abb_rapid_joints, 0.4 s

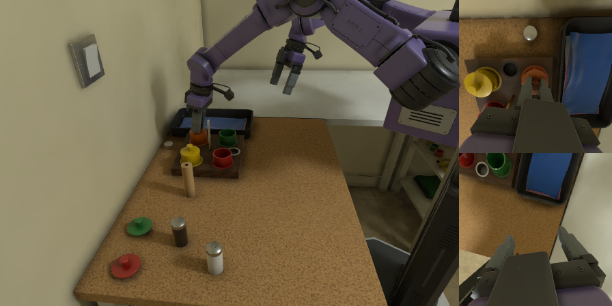R joints 103 19 82 96 -61 -80 43, 494 58 164, 17 26 -95, 84 -55 0, 92. L joints 126 1 -13 74 24 -49 18, 631 342 83, 17 6 -98, 34 -94 0, 17. Torso joints 728. Base. Camera 8 932 532, 54 -64 -55, -78 -63 -3
T_ROB_R: MoveAbsJ [103.2,19.0,81.9,95.9,-61.4,-80.2,42.8], vmax, fine, tool0;
T_ROB_R: g_MoveTo 91.8;
T_ROB_L: MoveAbsJ [125.5,0.9,-12.9,74.2,24.4,-49.3,17.7], vmax, fine, tool0;
T_ROB_L: g_MoveTo 16.8;
Set_torso [727.6];
Set_base [0.0,0.0,0.0];

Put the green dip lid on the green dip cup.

T_ROB_R: MoveAbsJ [103.2,19.1,82.0,96.0,-61.4,-80.2,42.9], vmax, fine, tool0;
T_ROB_L: MoveAbsJ [125.9,1.0,-12.8,74.0,24.6,-50.3,18.0], vmax, fine, tool0;
T_ROB_L: g_MoveTo 35.8;
